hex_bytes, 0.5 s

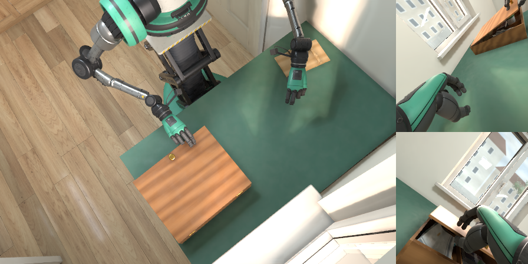R -185 1265 415, 40 77 -51, 47 -64 -60, 21, tips 15 28 124, 24 65 126, 6 64 126, -10 40 66, -21 39 59. L 233 1299 607, -3 97 -25, 14 26 96, 30, tips 15 -24 125, 24 -69 125, 6 -69 125, -10 -40 66, -21 -39 60. Base. Camera 2203, -11 93 34, 99 12 0

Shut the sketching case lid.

80273D8A97DD7F07F2C8680080080080080080080080C800800800800800800800800800800800800800AFA800800800800800800800800800800800800800800800800800800
